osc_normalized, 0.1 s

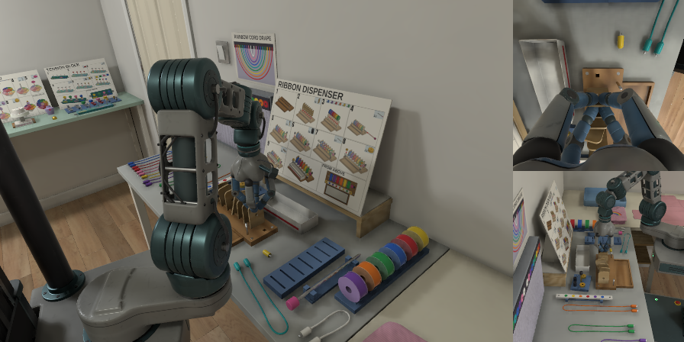R 435 195 89, -1 0 -100, -84 54 1, 7, tips 0 -13 157, 13 0 157, 0 13 157, -12 0 157. Base. Camera 157 -544 605, 33 82 -46, 91 -41 -9

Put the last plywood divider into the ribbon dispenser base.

[0.000, 0.000, -0.012, 0.000, 0.000, 0.000, 1.00, 0.000, 0.000, 0.000, 0.000, 0.000, 0.000, 0.000, 0.000, 0.000, 0.000, 0.000, 0.000, 0.000, 0.000, 0.000]
